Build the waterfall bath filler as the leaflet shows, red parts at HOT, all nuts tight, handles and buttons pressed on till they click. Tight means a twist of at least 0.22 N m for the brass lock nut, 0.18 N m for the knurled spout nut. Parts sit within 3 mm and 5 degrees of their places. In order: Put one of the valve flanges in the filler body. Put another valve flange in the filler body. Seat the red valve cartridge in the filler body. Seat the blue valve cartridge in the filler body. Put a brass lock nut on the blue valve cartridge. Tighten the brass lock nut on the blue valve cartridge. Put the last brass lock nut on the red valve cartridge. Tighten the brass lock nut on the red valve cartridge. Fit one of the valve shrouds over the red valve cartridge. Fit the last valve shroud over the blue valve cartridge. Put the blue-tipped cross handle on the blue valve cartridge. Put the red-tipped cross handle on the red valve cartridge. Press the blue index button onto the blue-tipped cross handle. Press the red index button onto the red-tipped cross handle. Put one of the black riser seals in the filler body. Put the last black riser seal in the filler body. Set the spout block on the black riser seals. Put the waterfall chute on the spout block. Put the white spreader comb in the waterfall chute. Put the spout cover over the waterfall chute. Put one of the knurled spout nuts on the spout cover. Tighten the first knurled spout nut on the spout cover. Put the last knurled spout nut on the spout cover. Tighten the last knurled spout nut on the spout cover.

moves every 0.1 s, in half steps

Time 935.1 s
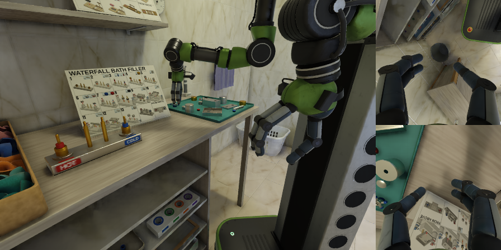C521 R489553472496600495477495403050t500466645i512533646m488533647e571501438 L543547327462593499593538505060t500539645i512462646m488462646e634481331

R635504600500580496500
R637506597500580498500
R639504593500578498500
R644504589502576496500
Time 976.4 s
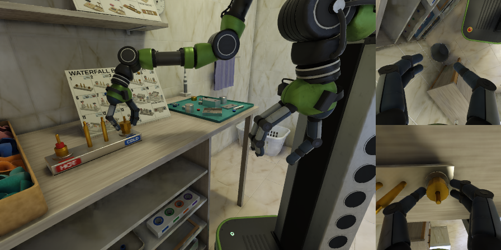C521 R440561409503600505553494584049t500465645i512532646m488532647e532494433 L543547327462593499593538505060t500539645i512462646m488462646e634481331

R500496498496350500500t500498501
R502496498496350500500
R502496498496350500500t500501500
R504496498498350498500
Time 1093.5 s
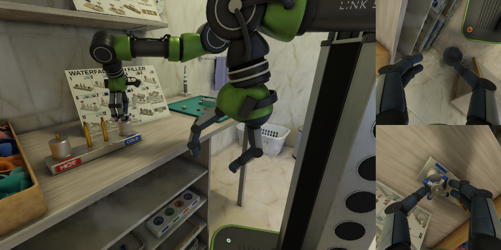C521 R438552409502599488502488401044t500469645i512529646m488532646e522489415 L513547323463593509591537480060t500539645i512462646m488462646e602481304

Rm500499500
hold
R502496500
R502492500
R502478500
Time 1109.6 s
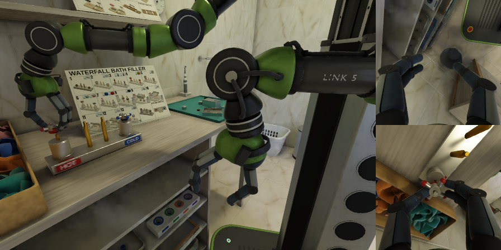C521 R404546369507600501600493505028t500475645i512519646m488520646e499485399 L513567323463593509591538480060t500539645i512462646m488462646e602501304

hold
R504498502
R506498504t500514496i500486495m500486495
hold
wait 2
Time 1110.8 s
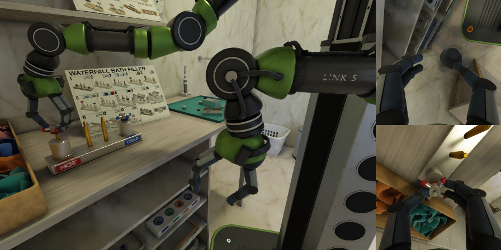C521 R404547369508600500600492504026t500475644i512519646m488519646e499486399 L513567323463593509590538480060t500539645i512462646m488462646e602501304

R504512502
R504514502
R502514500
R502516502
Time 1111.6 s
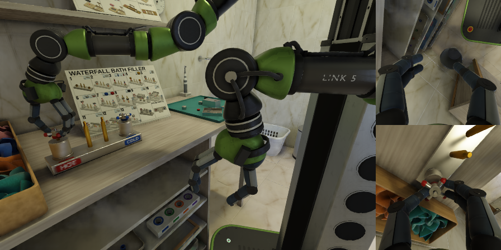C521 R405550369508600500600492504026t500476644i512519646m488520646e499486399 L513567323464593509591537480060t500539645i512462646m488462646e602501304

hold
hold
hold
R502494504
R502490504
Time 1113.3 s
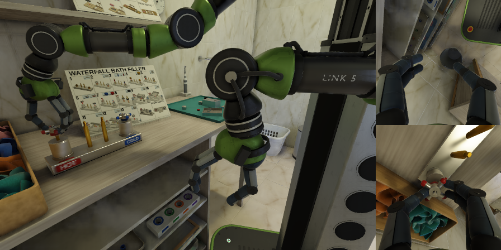C521 R404549369508600501600492505026t500476644i512518646m488520646e498484399 L513567323464593509591537480060t500539645i512462646m488462646e602501304

hold
R504498500
R506498500
R506502500500502500500
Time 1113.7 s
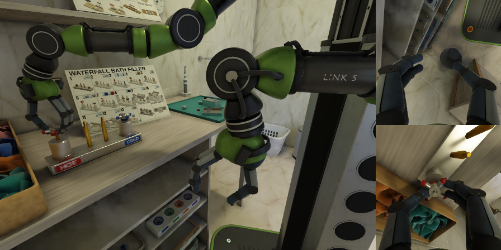C521 R404548369508600501600492505026t500476644i512518646m488520646e498484399 L513567323463593509590538480060t500539645i512462646m488462646e602501304

R508504501500504500500
R506506500
R504506502
R504506502
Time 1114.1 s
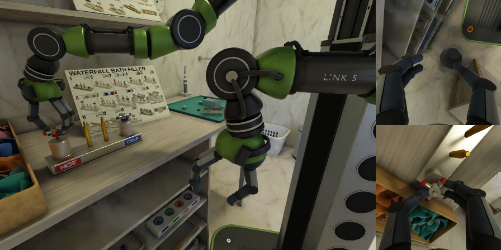C521 R405550369508600501600492503026t500476644i512518646m488520646e499485399 L513567323463593509590538480060t500539645i512462646m488462646e602501304

R502502502
R504504502
R504504502
R504506502
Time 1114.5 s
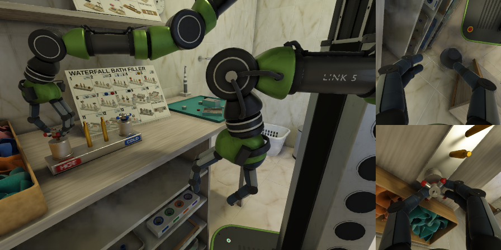C521 R405551369508600501600492503026t500476644i512518646m488520646e499485399 L513567323463593509590538480060t500539645i512462646m488462646e602501304

R504508502
R504508502
R504508502
R504506502
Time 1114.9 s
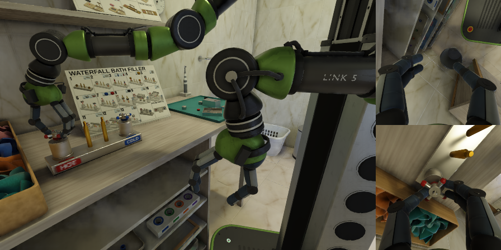C521 R405552369508600501600492503026t500476644i512518646m488520646e499485399 L513567323463593509591538480060t500539645i512462646m488462646e602501304

R504506502
R504508502
hold
R504506502
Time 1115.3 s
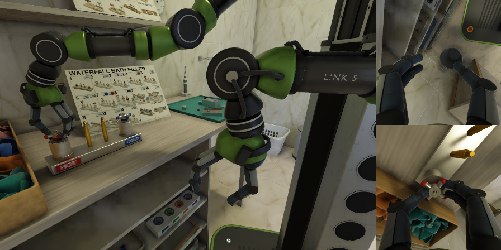C521 R405553369508600501600492503026t500476644i512518646m488520646e498485399 L513567323463593509590538480060t500539645i512462646m488462646e602501304

R504506502500500500500
hold
R506508502500500502500
hold
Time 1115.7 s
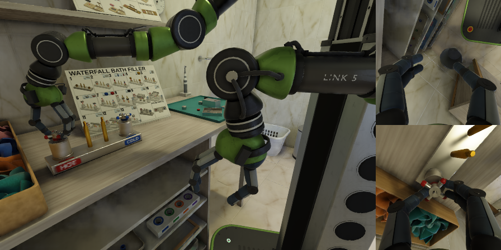C521 R405553369507600501600493503026t500476644i512518646m488520646e499485399 L513567323463593509590538480060t500539645i512462646m488462646e602501304

R502498502
hold
hold
hold
hold
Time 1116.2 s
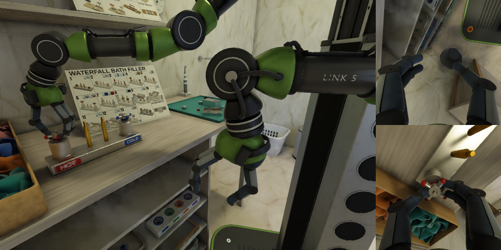C521 R405552369507600501600493503027t500475644i512518646m488520646e499486399 L513567323463593509590538480060t500539645i512462646m488462646e602501304

Rt500524491i500481493m500477491
Rt500512496i500491497m500489496
Rt500499500i500499500m500500501
Rt500498500i500501500m500501500
Rt500497500i500502500m500502500
Rt500497500i500503499m500503499
hold
Rt500499500i500502500
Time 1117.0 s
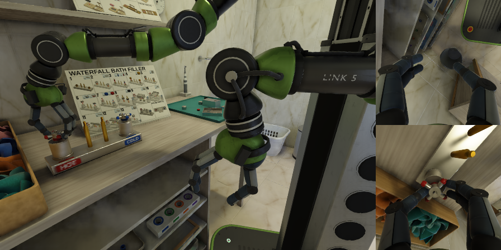C521 R405553369507600501600493503035t500471645i512522645m488524646e499486399 L513567323463593509591538480060t500539645i512462646m488462646e602501304

R502498500t500502500m500501500
hold
R502496500i500504500m500503500
R502480500t500500501m500503501
R502456502t500499501i500504501m500503501
R517436517500510500500
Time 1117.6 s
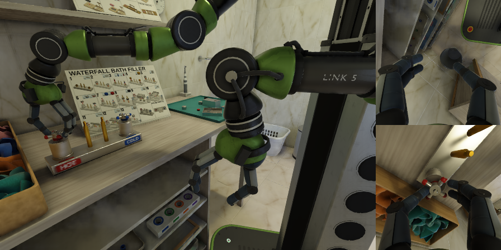C521 R404550369507600501600493503037t500472645i512526646m488527647e499486399 L513567323463593509590538480060t500539645i512462646m488462646e602501304

R539424543500526500500t500499500
R567436575500546500500i500501500
R591460603500562500500t500499500
R607488620500572500500
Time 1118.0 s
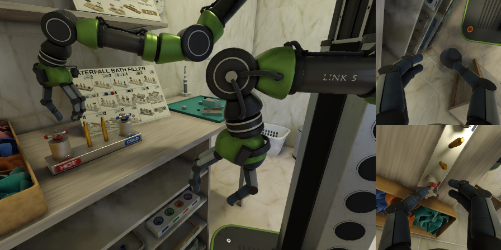C521 R412540378506600499598494484039t500471645i512528647m488527647e507496403 L513567323464593509591538480060t500539645i512462646m488462646e602501304

R615506629500578500500
R619516627502580500500
R621518627502580500500
R623520624502578500500
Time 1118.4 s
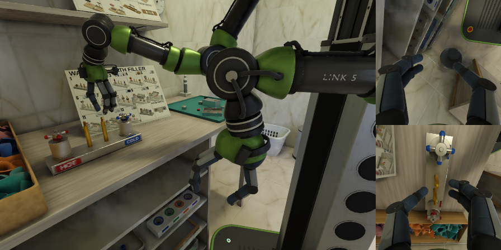C521 R430542399504600496583494444040t500471645i512528647m488527647e522508412 L513567323463593509590538480060t500539645i512462646m488462646e602501304

R625520622502576500500
R628520618502574498500
R630518614502574498500
R632518612502572498500
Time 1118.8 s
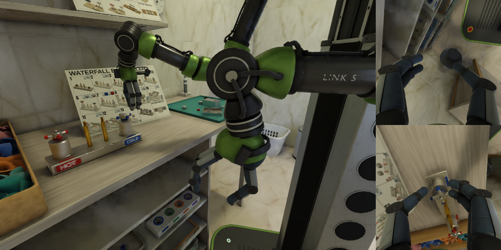C521 R447544416502600495558495418040t500471645i512528647m488527647e538516419 L513567323463593509590538480060t500539645i512462646m488462646e602501304

R636518610504572498500
R638518607504570498500
R641518603504568498500
R641518601502566498500
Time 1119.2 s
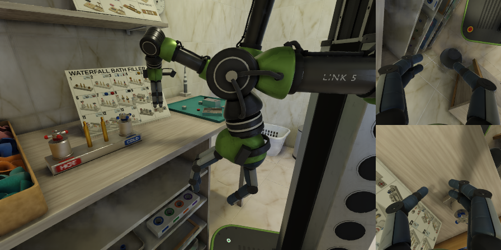C521 R470547435500600496517496402040t500471645i512528647m488527647e554520424 L513567323463593509590538480060t500539645i512462646m488462646e602501304

R643518599502566498500
R645516595502564498500
R645516593502562498500
R648516591504562498500
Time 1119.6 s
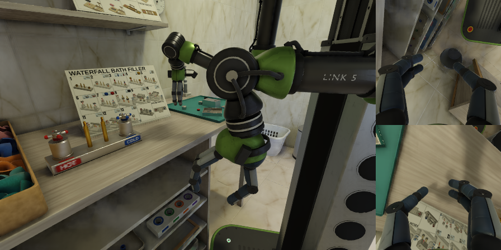C521 R492550451499600496482496402040t500471645i512528647m488527647e570521424 L513567323463593509590538480060t500539645i512462646m488462646e602501304

R648516589502562498500
R650516587502560496500
R650516585502560496500
R650516583502558496500
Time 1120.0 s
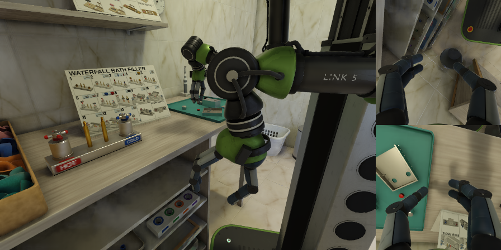C521 R515552466498600497451496413040t500471645i512528647m488527647e582520418 L514567323463593509590538480060t500539645i512462646m488462646e602501304

R650516581504558496500
R652516582502558496500
R652518582502558496500
R648520579502556496500
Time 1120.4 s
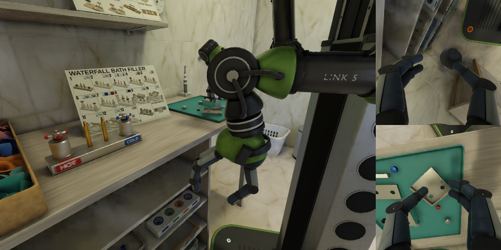C521 R536554478498600498429497430040t500471645i512528647m488527647e583519408 L514567323463593509590538480060t500539645i512462646m488462646e602501304

R645522575502552496500
R627526566502546496500
R608532554502538496500
R575536538502528496500
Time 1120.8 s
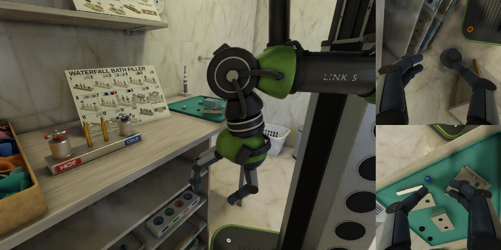C521 R559558491498600499411498455040t500471645i512528647m488527647e576519406 L514567323463593509590538480060t500539645i512462646m488462646e602501304

R544538523
R519532509
R506522504
hold
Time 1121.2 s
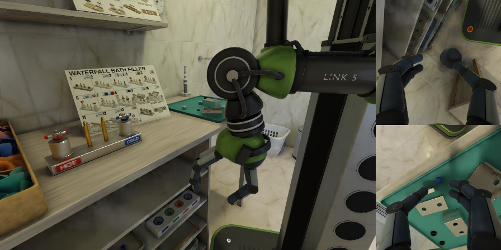C521 R565564494499600499408499461040t500471645i512528647m488527647e574520406 L514567323463593508590538480060t500539645i512462646m488462646e602501304

hold
hold
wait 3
R498500498
R498502498
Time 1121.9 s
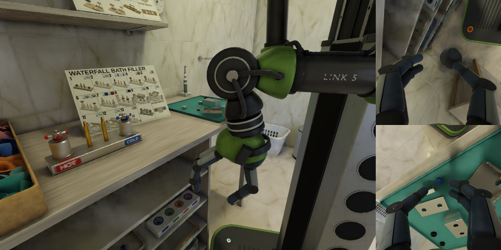C521 R565564494500600499408499461040t500471645i512528647m488527647e574520406 L514567323463593508590538480060t500539645i512462646m488462646e602501304

hold
hold
hold
R500510498t500505500i500495500m500495500
R500520498
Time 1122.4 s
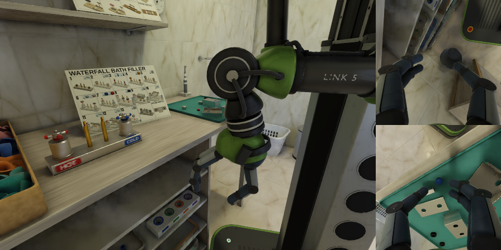C521 R565565494500600500408500461038t500472645i512527647m488527647e574520406 L514567323463593508590538480060t500539645i512462646m488462646e602501304

R500536498t500505500i500495500m500495500
R498546498t500501500i500499500m500499500
R498548498t500507498i500494498m500494498
R498542498t500502500i500497500m500498500
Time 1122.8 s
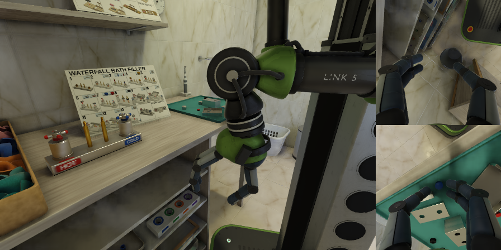C521 R564571494500600499408499461028t500477645i512522646m488522646e574519406 L514567323463593508590538480060t500539645i512462646m488462646e602501304

R500528500502500502500t500506499i500495499m500495499
R500518500t500499501i500500501m500501501
hold
R500506498500500500500t500497501
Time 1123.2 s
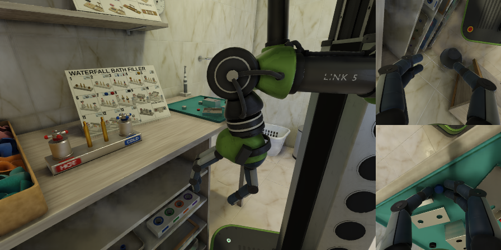C521 R564575494499600500408499461021t500481644i512519646m488519646e575519405 L514567323463593509590538480060t500539645i512462646m488462646e602501304

Ri500502501
Rt500496502
Ri500503501m500502501
Rm500503501
R500506500t500503501i500496500m500496500
hold
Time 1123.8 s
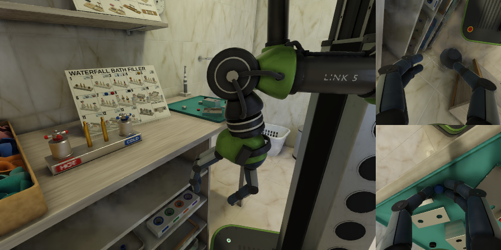C521 R564574494499600500408500461020t500481645i512518647m488519647e575519405 L514567323463593509590538480060t500539645i512462646m488462646e602501304

R500504500t500504500m500495500
Rt500505500i500495500m500495500
R498502498t500505500i500496500m500495500
Rt500505500i500496500m500495500
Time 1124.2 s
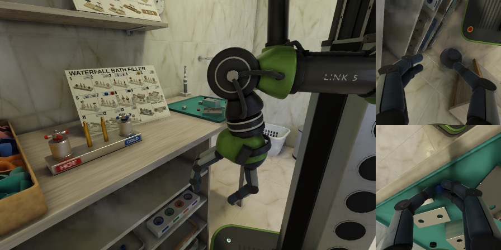C521 R565574494500600500408500461011t500485646i512513647m488513647e575519405 L514567323463593509590538480060t500539645i512462646m488462646e602501304

Rt500500501i500495500m500495500
Rt500501500i500499500m500499500
Rt500505498i500498499m500497498
Rt500508497i500497498m500495498
R500500498i500496498m500495498
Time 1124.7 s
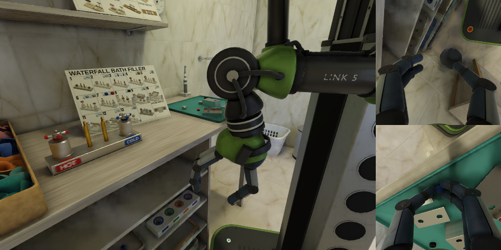C521 R564574494499600500408499461009t500487645i512512646m488512647e575519405 L514567323463593508590538480060t500539645i512462646m488462646e602501304

R500494500i500495498
R500488500m500494498
R500482500
R492474497500498500500
